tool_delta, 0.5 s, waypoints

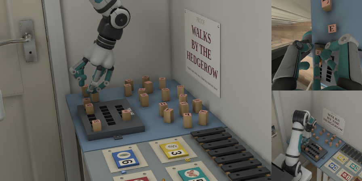R -185 478 1378, -43 90 1, 68 33 -66, 28, tips 0 -29 147, 26 -9 108, 11 15 147, -11 15 147, -26 -8 108. Camera 559, -2 34 94, 100 6 0

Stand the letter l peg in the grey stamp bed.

R577414510468526390499t500499500i500500500m501500500r499500501l500500500
